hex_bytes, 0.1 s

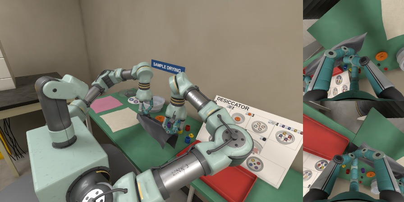R 117 427 554, 0 100 0, -65 0 76, 5, tips 0 4 144, 10 6 140, -12 11 145. L -29 428 725, 0 100 0, -65 0 76, 8, tips 0 -21 132, 9 0 139, -6 2 137. Base. Camera 616, 1 44 90, 100 -3 0

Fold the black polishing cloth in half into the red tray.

800800800800800800E77800800800800800800800800800800800800800800800F6B8008008008008008008008008008018D97FE
